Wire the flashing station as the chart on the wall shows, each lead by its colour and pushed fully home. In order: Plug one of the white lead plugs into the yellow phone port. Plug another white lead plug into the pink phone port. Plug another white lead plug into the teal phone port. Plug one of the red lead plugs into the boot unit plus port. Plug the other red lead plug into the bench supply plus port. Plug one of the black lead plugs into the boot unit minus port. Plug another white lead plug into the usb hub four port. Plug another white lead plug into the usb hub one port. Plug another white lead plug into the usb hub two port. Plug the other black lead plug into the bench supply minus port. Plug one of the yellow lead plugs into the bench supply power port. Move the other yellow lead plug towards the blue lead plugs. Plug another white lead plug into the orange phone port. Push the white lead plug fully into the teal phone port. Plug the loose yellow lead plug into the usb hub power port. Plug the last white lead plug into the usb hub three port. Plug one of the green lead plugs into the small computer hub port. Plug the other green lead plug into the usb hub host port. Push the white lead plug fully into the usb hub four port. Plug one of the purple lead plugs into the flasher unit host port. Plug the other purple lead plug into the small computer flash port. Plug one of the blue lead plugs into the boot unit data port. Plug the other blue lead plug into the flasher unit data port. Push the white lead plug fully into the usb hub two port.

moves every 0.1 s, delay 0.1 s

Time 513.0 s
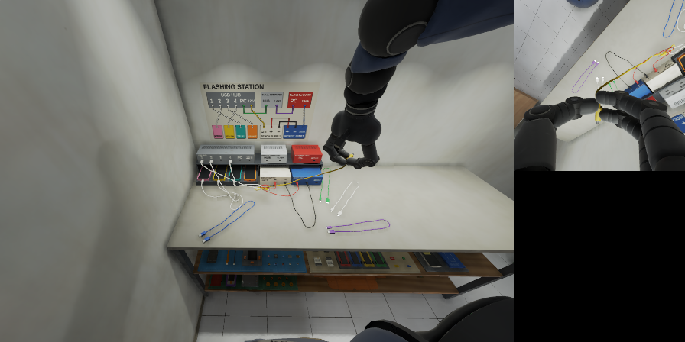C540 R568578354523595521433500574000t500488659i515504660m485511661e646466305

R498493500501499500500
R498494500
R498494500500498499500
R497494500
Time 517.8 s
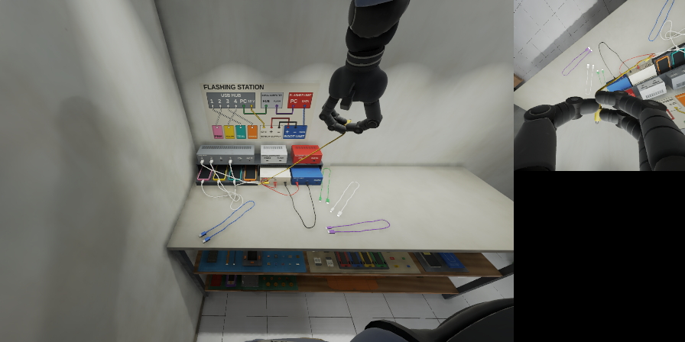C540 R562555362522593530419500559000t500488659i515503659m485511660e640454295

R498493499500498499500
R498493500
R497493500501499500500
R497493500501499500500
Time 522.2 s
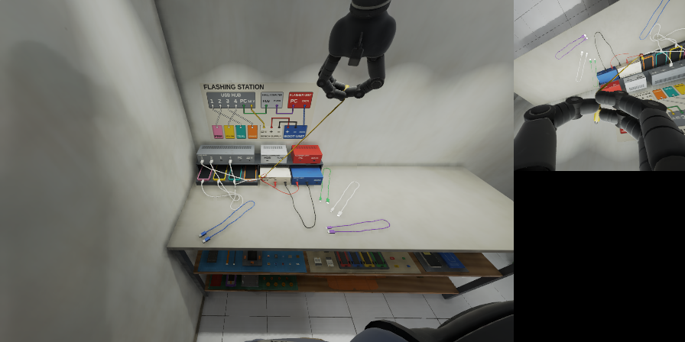C540 R557533369519590538410500544000t500488659i515503659m485510660e636447287

R498493499e501499496
R497492499500499500500e502500498
R497492499500498500500e503502499
R498493500e503502499
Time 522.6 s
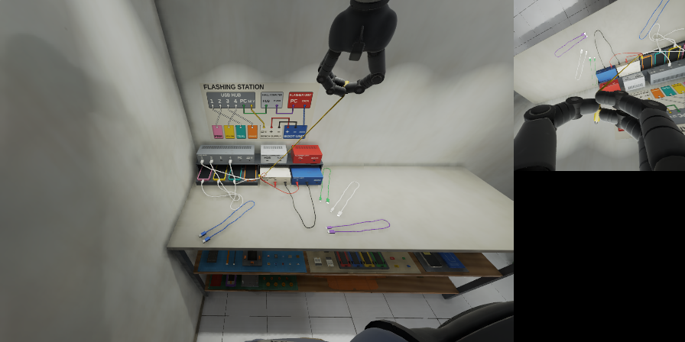C540 R557531369519590539409500542000t500488659i515503659m485510660e636446286

R498493500501499500500e503502499
R497492499501499500500e503501499
R497492499e502501499
R498492499500498499500e502501499
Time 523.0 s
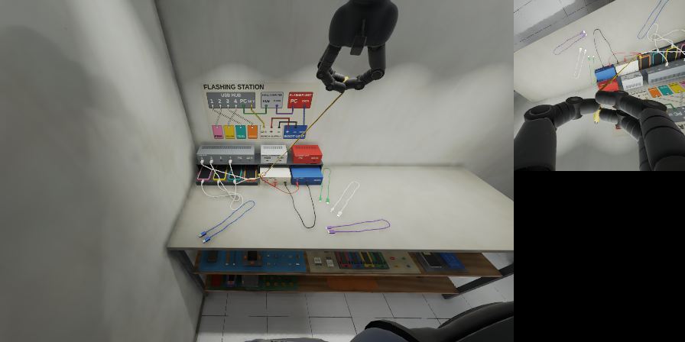C540 R556529370518590540409500540000t500488659i515503659m485510660e636446285

R498492500e503502499
R497493500501499500500e503502499
R497493499501499500500e503501498
R498492499
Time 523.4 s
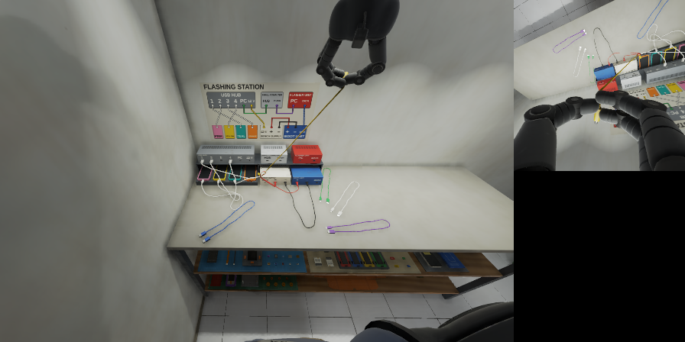C540 R555526371517589541408500539000t500488659i515503660m485510660e635445284

R498492499500498500500
R497493499
R498493499500499499500
R498492500501499499500
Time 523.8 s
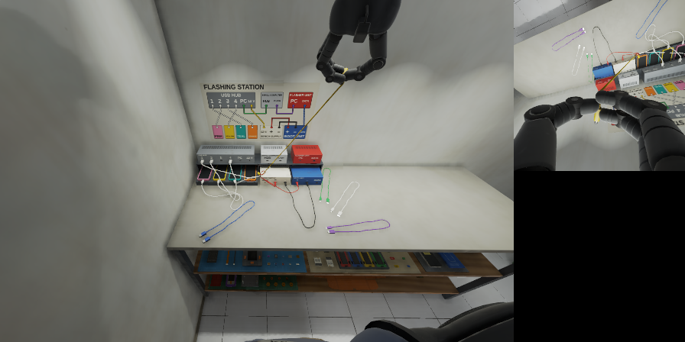C540 R555524371516589542407500537000t500488659i515503660m485510660e635445284

R497492500501498500500
R497492499
R498492499500499500500
R498492499500499499500
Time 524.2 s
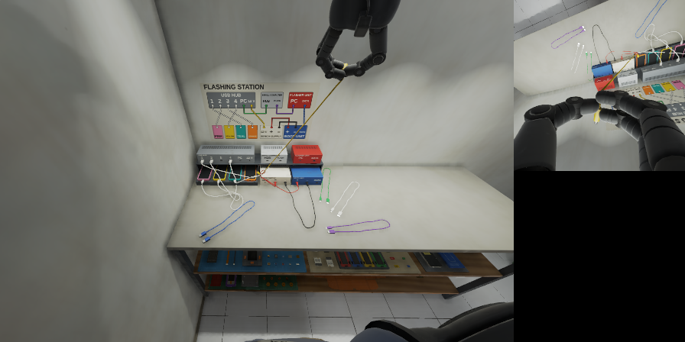C540 R554522372516589543406500535000t500488659i515504660m485510660e635445283

R499499497500500500500
hold
hold
hold
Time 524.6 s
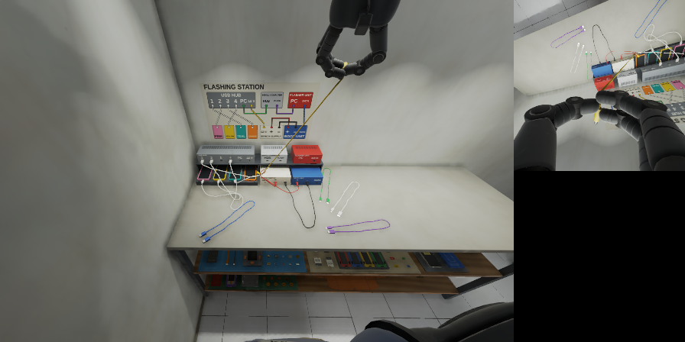C540 R554522372516589543406500535000t500488659i515504660m485510660e635445283

hold
hold
R501505496500501500500
R503514493499503500500e505505503
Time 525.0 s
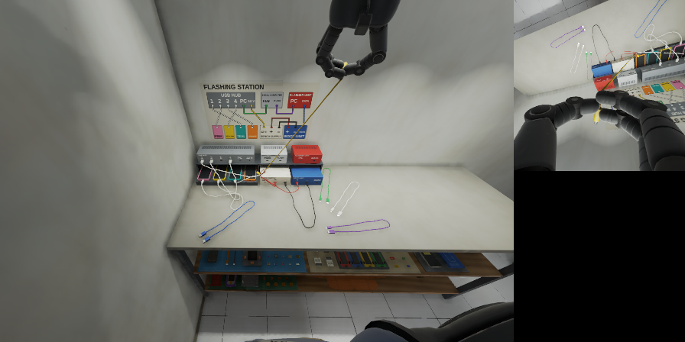C540 R554522372516589543406500535000t500488659i515504660m485510660e635445284

R506524491498506500500e505506506
R507531490498508501500e507509510
R507535489497508501500e509512512
R507536489497508501500e509512513
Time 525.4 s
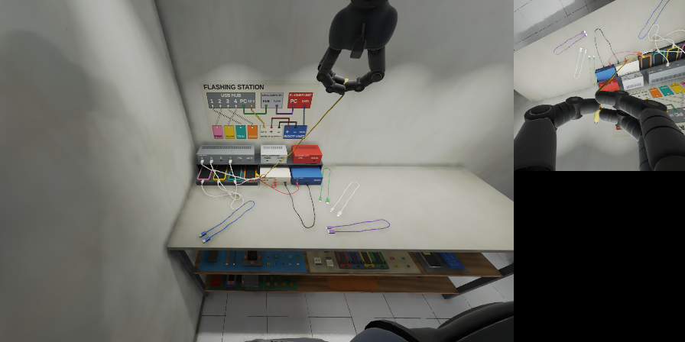C540 R557532370518590540409500542000t500488659i515503660m485510660e636447286

R507536489497509501500e509512513
R508535488497509502500e509514513
R508536488497508502500e511516514
R508536488498508502500e510516514
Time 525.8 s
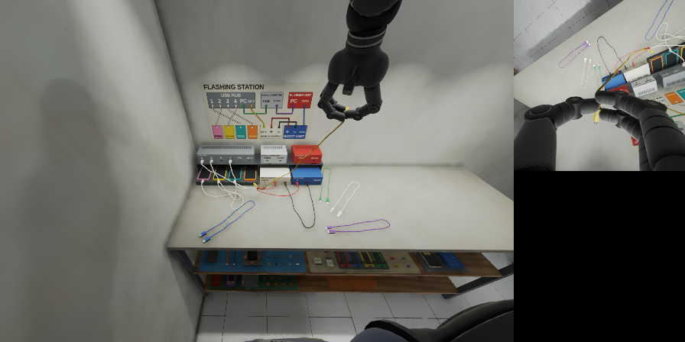C540 R561549365522592533416500554000t500488659i515503659m485510660e638451292

R508536489498509502500e510516515
R508535489498509502500e510517515
R506531490498507502500e510517513
R505526491498506501500e509516511
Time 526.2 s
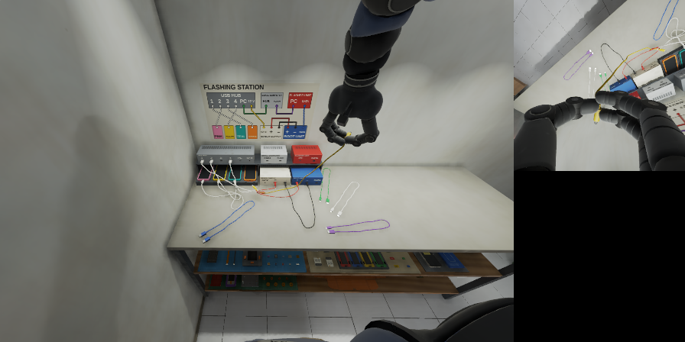C540 R565566360523593527424500565000t500488659i515503659m485510660e641457298

R504520492498505501500e508513508
R503513494499504501500
R501506496
hold
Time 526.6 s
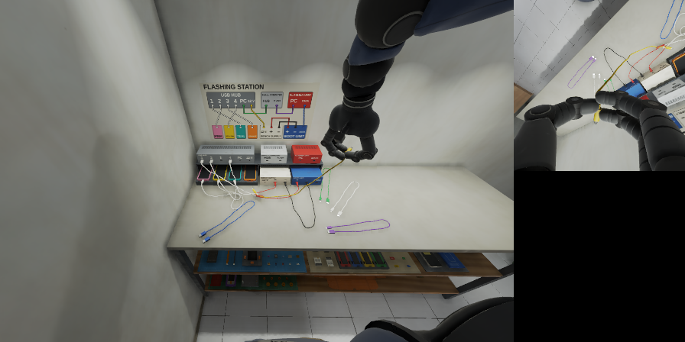C540 R567575357523594523429500570000t500488659i515503659m485510660e643461302

hold
hold
hold
hold
R497507502500498500500
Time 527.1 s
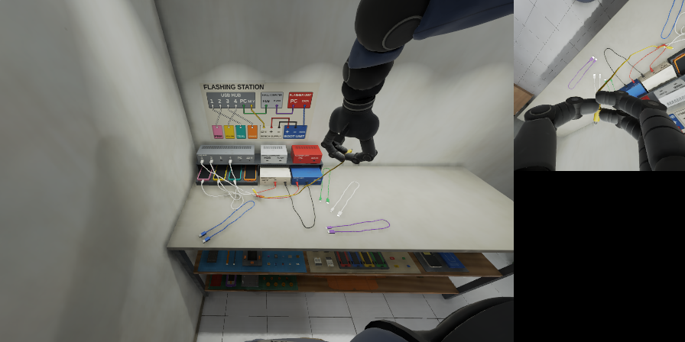C540 R567576357523594523429500571000t500488659i515503659m485510660e643461302

R495517506500497501500
R493528511499495501500
R491537514498493501500e499519527
R489545517498492501500e497523532
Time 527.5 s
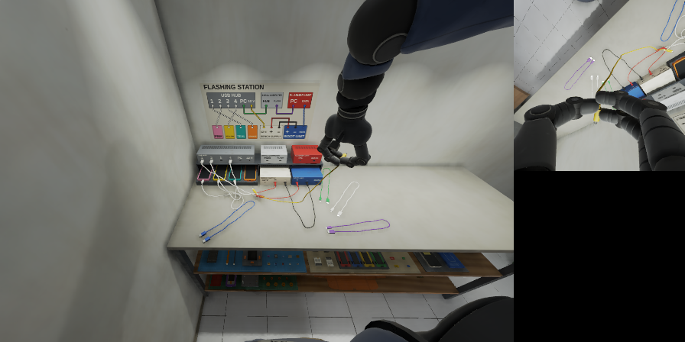C540 R566584361522595523426500567000t500488659i515503659m485510660e642465309

R487550519499491502500e498528534
R487552520499490502500e498532535
R486551520499490502500e497533534
R483550522499490502500e494533535
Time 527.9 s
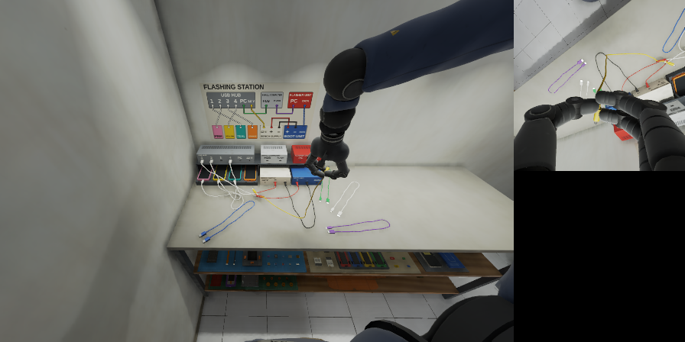C540 R561606369517596522418502557000t500488659i515503659m485510660e638475324

R479548523498489502500e490532535
R475544526498487503500e487530532
R471541528498486503500
R469539528497486502500
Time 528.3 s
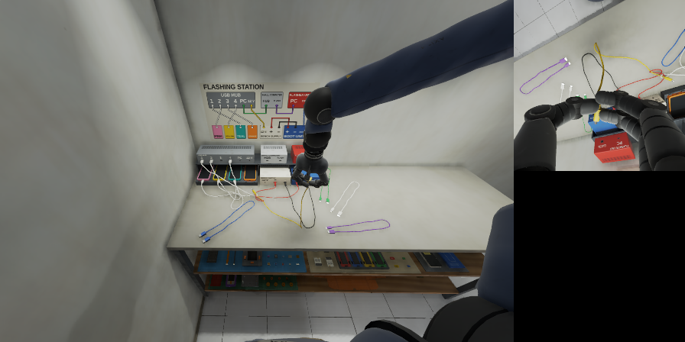C540 R552628380511597520410502543000t500488659i515503659m485510660e630487340

R468539529497486502500e477529531
R467538529498486502500e475527529
R467537529498486502500e474528528
R467536530497486502500e472529527
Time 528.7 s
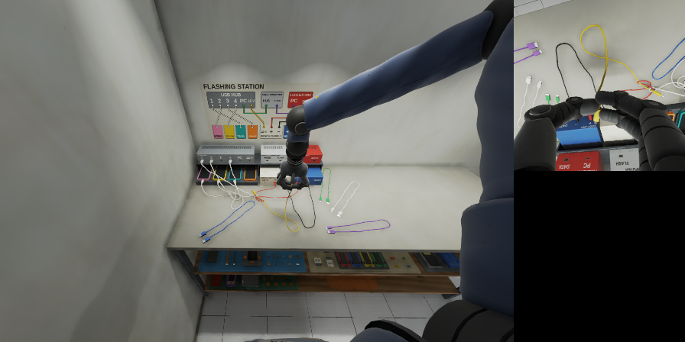C540 R539646392506598516403502523000t500488659i515503659m485510660e618498354

R466536531497486502500e469529526
R465534532497487501500e465529525
R465533532498487501500e464532524
R470532532499489501500e479545521
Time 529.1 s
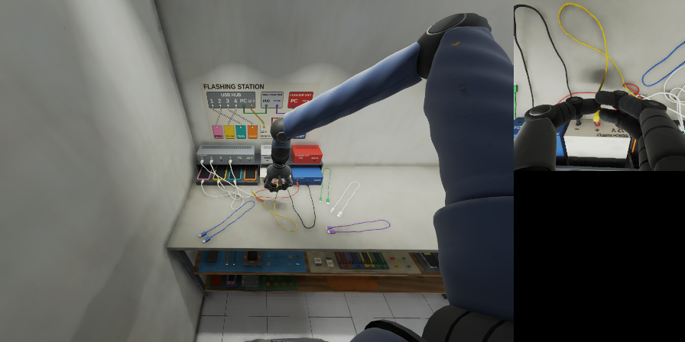C540 R525662406502599511400502503000t500488659i515503659m485510660e602509366

R477530530499492501500e494558517
R486527526500496501500e502559512
R493522521501498501500e500545508
R496515515
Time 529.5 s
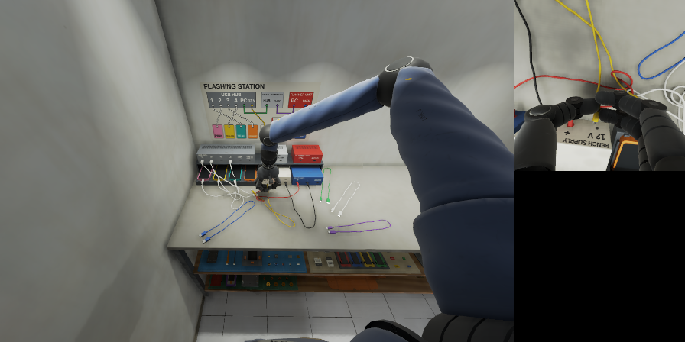C540 R515676419501600508400501491000t500488659i515503659m485510660e596530373

R497509509
R498503504
hold
hold
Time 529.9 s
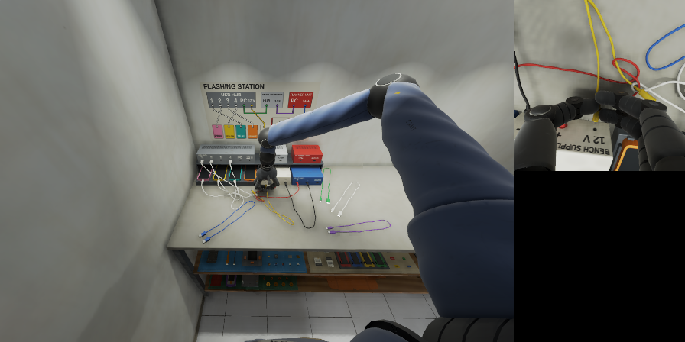C540 R514682424500600509401501490000t500488659i515503659m485510660e595537375

hold
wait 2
R499498499
hold
hold
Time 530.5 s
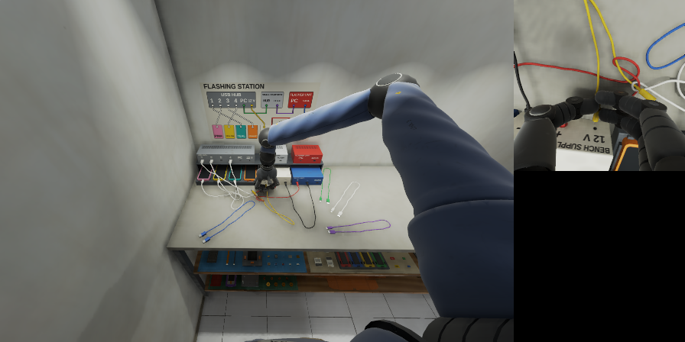C540 R514682424500600509400501490000t500488659i515503659m485510660e595537375

R499498503499497499500
R498498506499494499500
R498500505
R499501504500499500500
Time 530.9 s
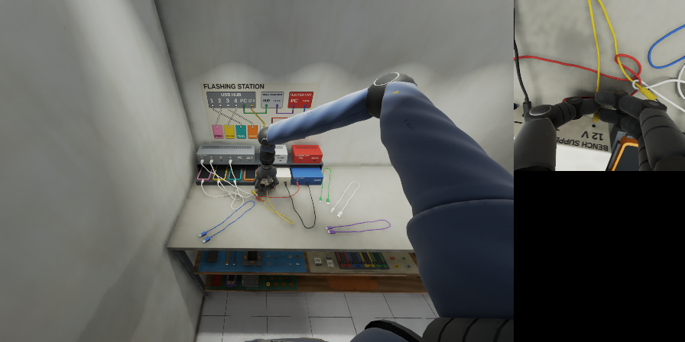C540 R513682426500600508401501485000t500488659i515503659m485510660e593536375

R499501503
R499501502
R499500501
hold
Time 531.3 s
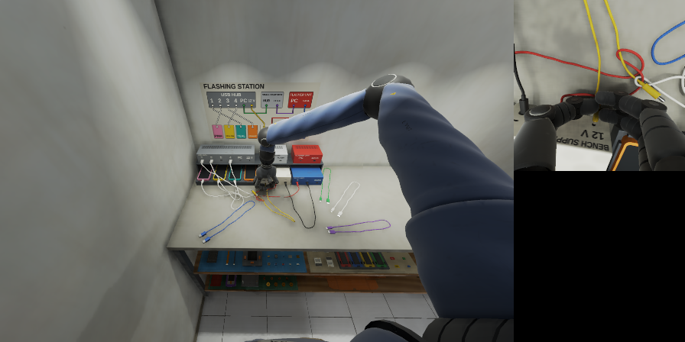C540 R513683427500600508401501485000t500488659i515503659m485510660e592537375

hold
hold
hold
hold
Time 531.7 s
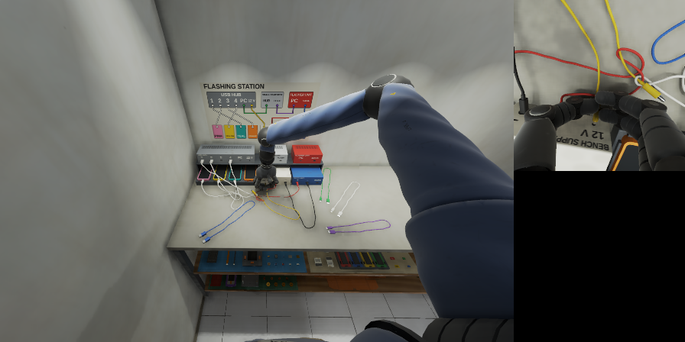C540 R513683428500600508401501485000t500488659i515503659m485510660e592538375

hold
hold
hold
hold
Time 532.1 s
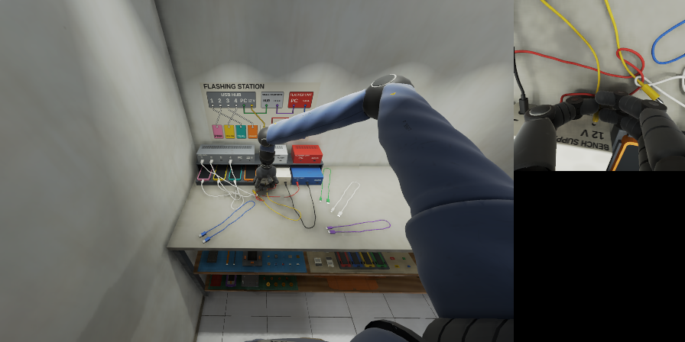C540 R513683428500600508401501485000t500488659i515503659m485510660e592538375

hold
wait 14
R499500500
R499501502
R500501502
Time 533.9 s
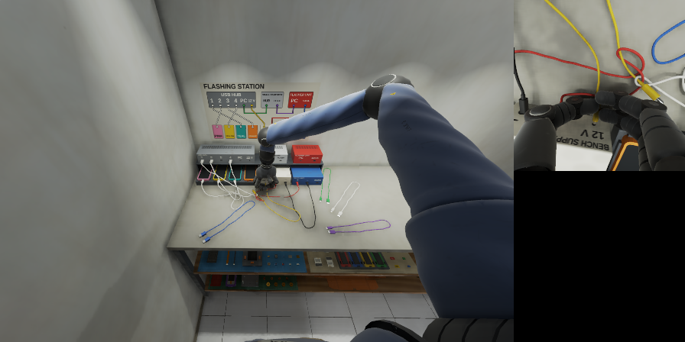C540 R513683428500600508401501485000t500488659i515503659m485510660e592538376

R500500502
R499500501
R499500501
R499499501
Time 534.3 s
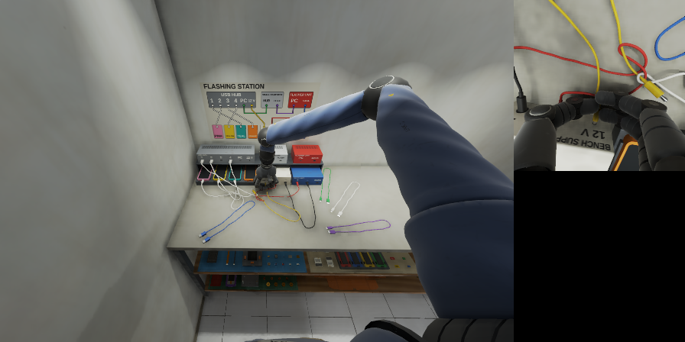C540 R513684429500600508401501485000t500488659i515503658m485510660e592539376

R499498502
hold
hold
hold
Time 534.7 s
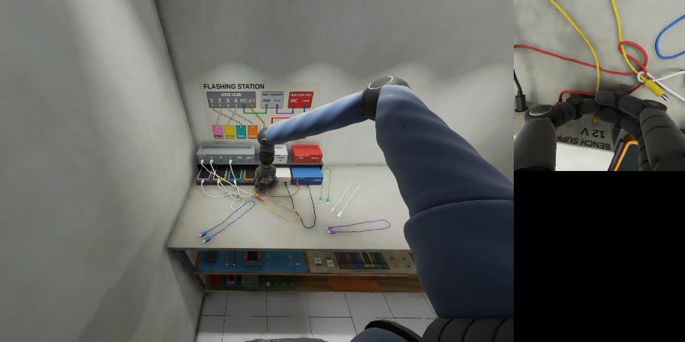C540 R513684430500600508401501485000t500488659i515503659m485510660e591539376

R500499501
R500498503
R500498504
R499498505500500500500
R499498505
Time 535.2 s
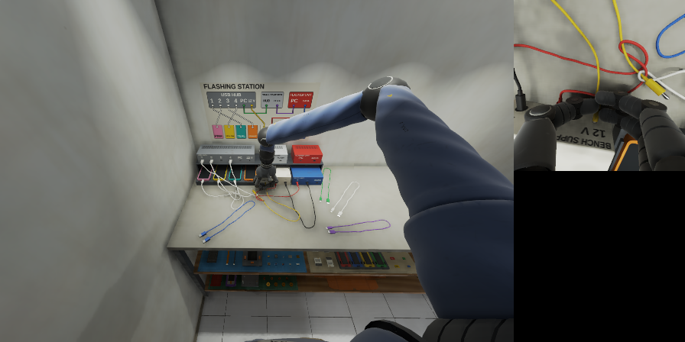C540 R513684430500600508401501485000t500488659i515503659m485510660e591539376

R500498506
R500498507
R499498507
R499499505
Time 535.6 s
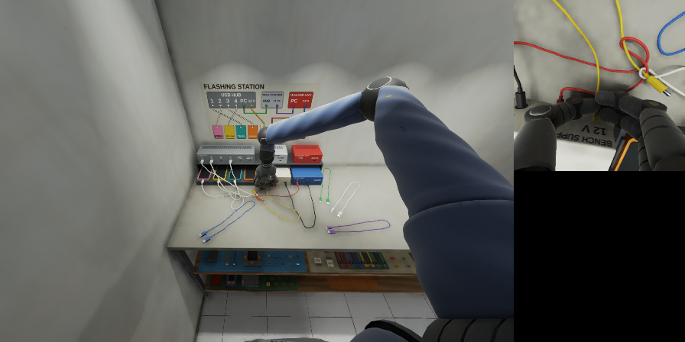C540 R513684432500600508401501485000t500488659i515503658m485510660e590539377

hold
hold
R499498502
R499498501t500510494i500494497
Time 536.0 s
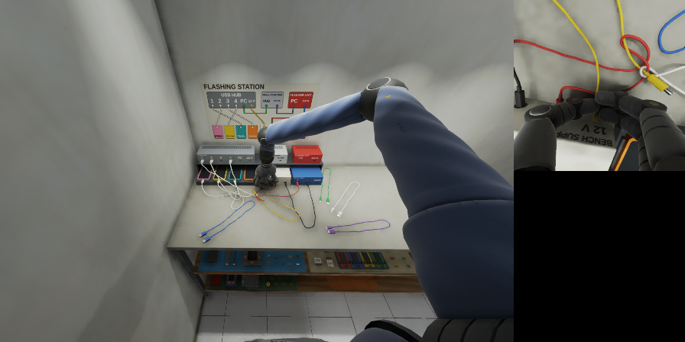C540 R513684432500600508401501485000t500488659i515503658m485510660e590540377

R499498500t500506495i500499499m500496497
Rt500497499i500509501m500503499
Rt500492501i500515502m500509500
Rt500491501i500516502m500509501
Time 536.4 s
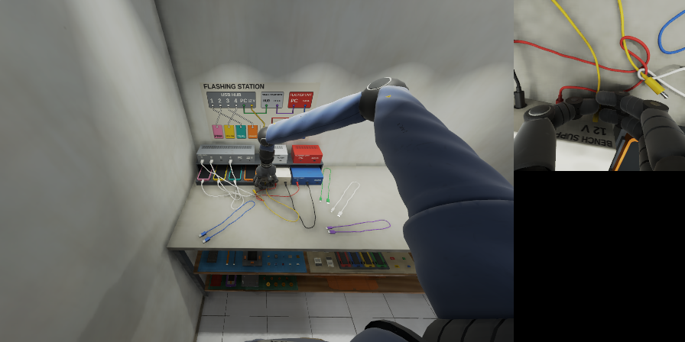C540 R513684432500600508401501485000t500487658i515507659m485511659e591539376

Rt500492501i500510501m500507501
R500498499t500497499i500504500m500503500
Rt500500499
hold
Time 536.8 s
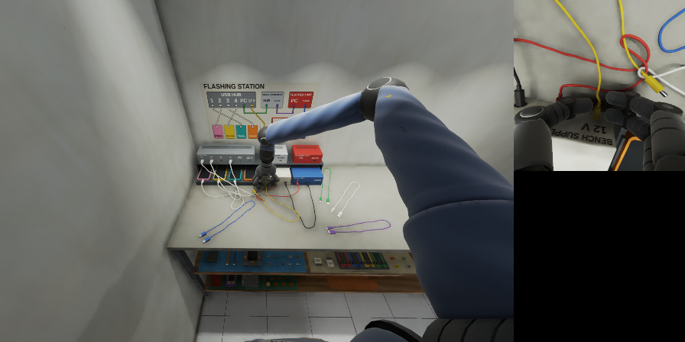C540 R513684432500600508401501485018t500479659i515519660m485519660e591539376

hold
hold
R499486496500499500500e500491499
R497474491501497500500
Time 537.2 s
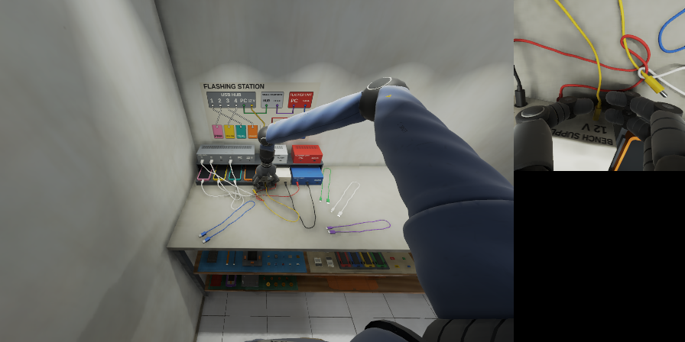C540 R513684432500600507401501484017t500479659i515519660m485519660e591539376

R491474485505491501500
R485484479508483502500e516497495
R482492477509479503500e524509494
R481498479509478505500t500498500i500502500m500502500
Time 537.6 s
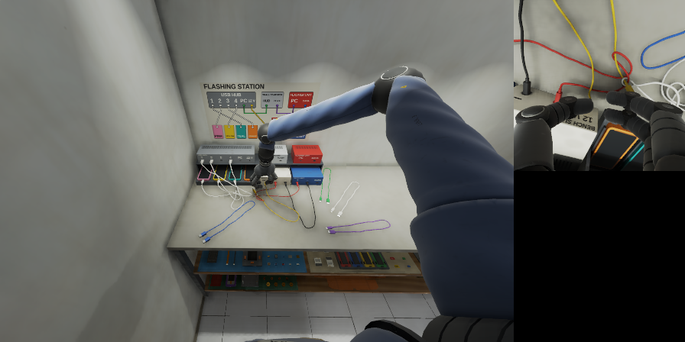C540 R509675425496599516406501467017t500479659i515519660m485519660e596533374

R482500481509478505500
R483500482508480505500t500498500i500502500
R486500484506484505500
R490500488504489504500
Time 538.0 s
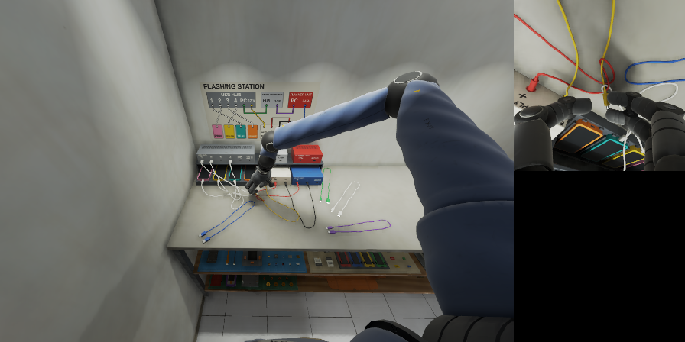C540 R501675418483595525420501439021t500478658i515521660m485521660e604535372

R495499494502494503500
hold
hold
hold
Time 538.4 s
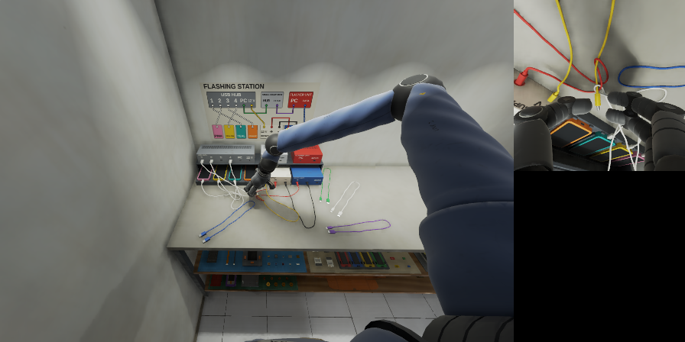C540 R499675416478594526425500433021t500477658i515521660m485521660e607537370

hold
R498501500504497503500t500501500i500499500m500499500e509505497
R498503502507495506500
R498505503508493508500
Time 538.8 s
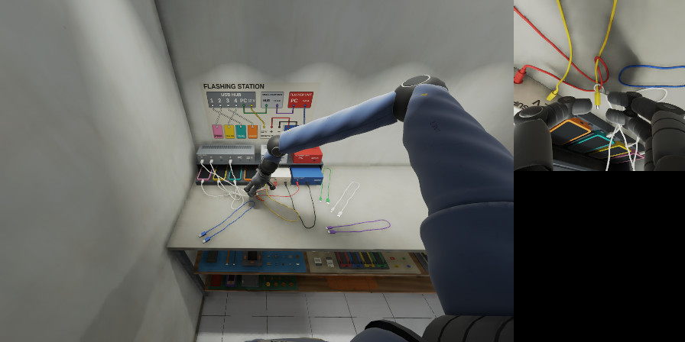C540 R499676416474592528427501431021t500478658i515521660m485521660e609537370

R497505504508492509500
R496507505507494508500
R495509505506496507500
R494508503504497504500
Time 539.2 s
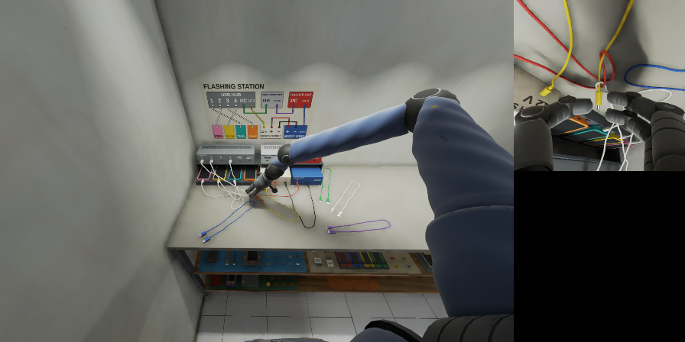C540 R497679419461586534434500425020t500478658i515521660m485520660e618544367

R496506502
R497503501
hold
hold
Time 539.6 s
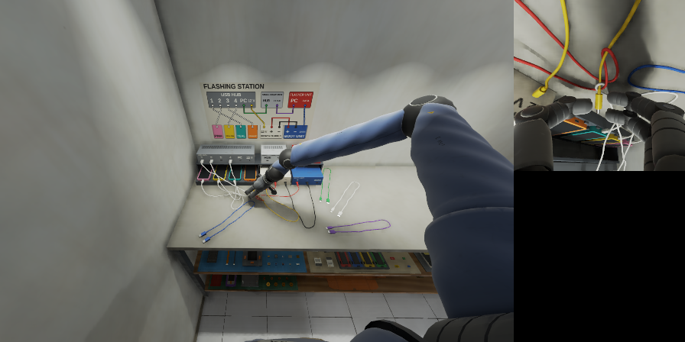C540 R496682420459584536435501424019t500478658i515521660m485520660e619548366

Rt500504500i500496500m500496500
Ri500495500m500495500
Rt500504500i500495500m500495500
Rt500503500i500495500m500495500
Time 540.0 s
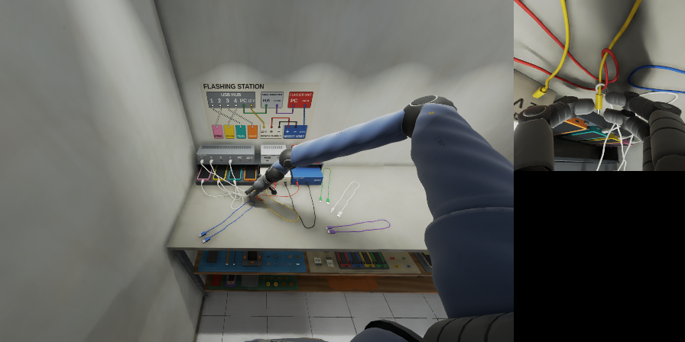C540 R496682420459584536435501424012t500482658i515517660m485517660e620548366

Rt500503500i500495500m500495500
Rt500503500i500495500m500495500
Rt500504500i500495500m500495500
Rt500504500i500495500m500495500
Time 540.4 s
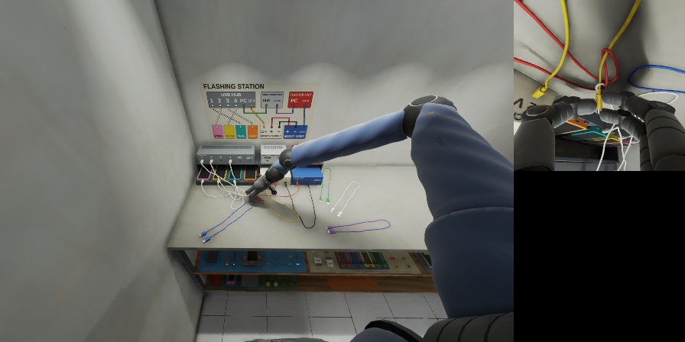C540 R496682420459584536435501424004t500485659i515512660m485511660e620548366

Rt500501499i500498499m500499500
Rt500503497i500496497m500499498
Rt500506495i500494495m500497497
hold
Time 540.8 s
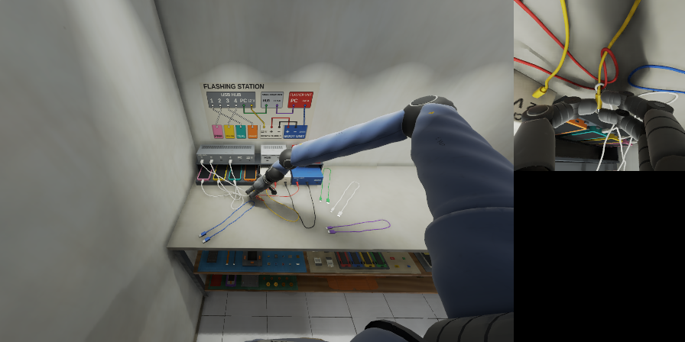C540 R496682420459584536435501424002t500485659i515511661m485509660e620548366

Rt500508496i500492496m500495498
hold
hold
R494494503t500508495i500491495m500494497
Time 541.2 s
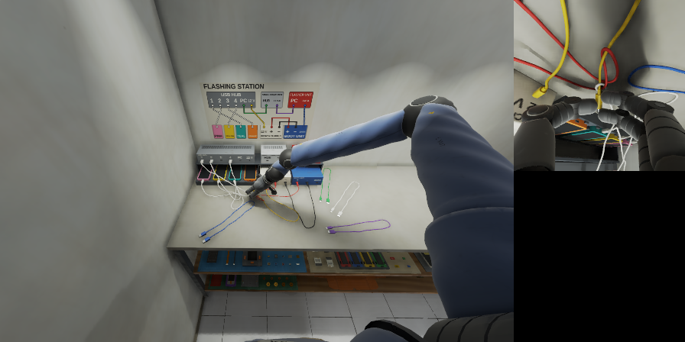C540 R496682420459584536435501424002t500486659i515511661m485509660e620548366

R489489508e491494504
R485485511t500509495e487493506
R484482511e488491505
R487478509500499500500e492490503
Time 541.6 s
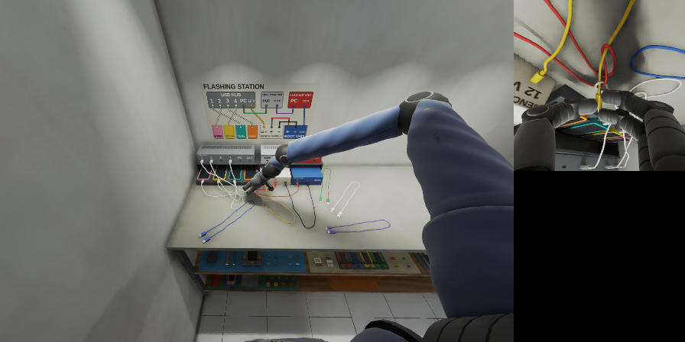C540 R491677424458584536435500424002t500486659i515511661m485509660e616546368

R490475507500498500500e496489501
R494474503501497501500e502488498
R498473500501497501500e506488496
R501472498501497501500e509486494
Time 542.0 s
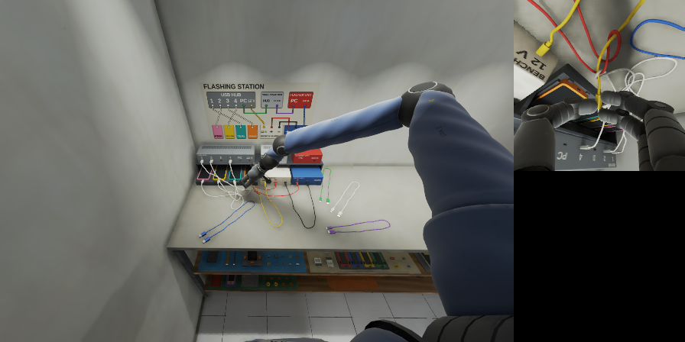C540 R488667427456583535438500422002t500486659i515511661m485509660e614540368

R503472496500496501500e511487493
R504473495500496500500
R503473496501496500500
R503473496500496501500
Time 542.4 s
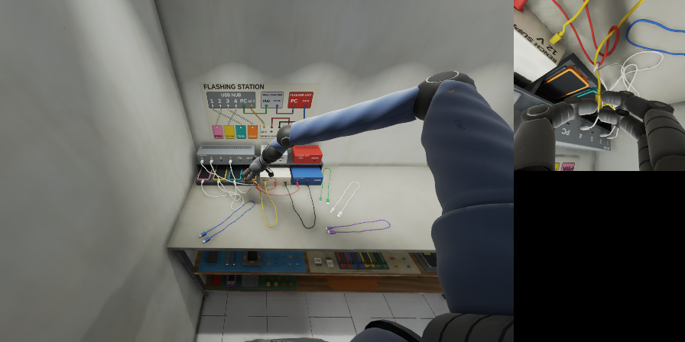C540 R489655426454582533442501418002t500486659i515511661m485509660e619534365

R504473495500496501500
R503476496500497501500e508489493
R501482497500498500500
R500490498
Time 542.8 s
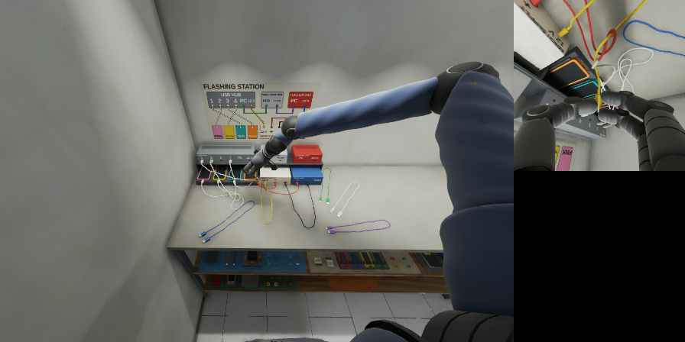C540 R491645424451581531447500415002t500486659i515511661m485509660e624528361

R499496499500499500500
hold
hold
R500491493500496500500
